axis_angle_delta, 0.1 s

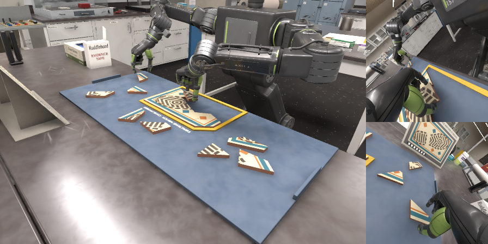R 401 -287 51, 2 -1 -100, 97 -25 2, 31, tips 15 15 125, 15 78 125, 6 44 74, -10 40 66, -22 39 59. L 393 41 48, -5 -16 -99, 33 93 -17, 35, tips 15 -11 124, 15 -78 125, 6 -45 63, -10 -43 56, -22 -42 50. Base. Camera 951 663 399, -56 -66 -49, -77 63 2

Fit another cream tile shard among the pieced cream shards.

right position: 0.0 0.0 0.0; gripper: 3.2; thumb: 0.0 0.0 0.0; index: 0.0 0.0 0.0; middle: 0.0 0.0 0.0; ring: 0.0 0.0 0.0; little: 0.0 0.0 0.0
left position: -0.1 -0.1 -0.2; rotation: -0.29 0.43 -0.85 0.7; gripper: 2.0; thumb: 0.1 -1.3 -0.1; index: 0.1 1.1 -0.1; middle: 0.0 0.0 0.0; ring: 0.0 0.0 0.0; little: 0.0 0.0 0.0
base: 0.0 0.0 0.0
